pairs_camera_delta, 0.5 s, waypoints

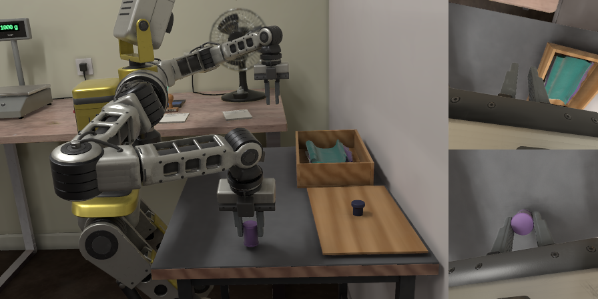R 55 168 979, 10 82 57, 99 -2 -15, 31. L 160 -162 1547, 7 95 29, 99 -2 -14, 18. Base. Camera 491, -7 -95 -29

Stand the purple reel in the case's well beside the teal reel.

R: position x=+31 y=-81 z=+16 grip=-10 | L: position x=+0 y=+0 z=+0 | base forward=+0 left=+0 turn_left=+0.0
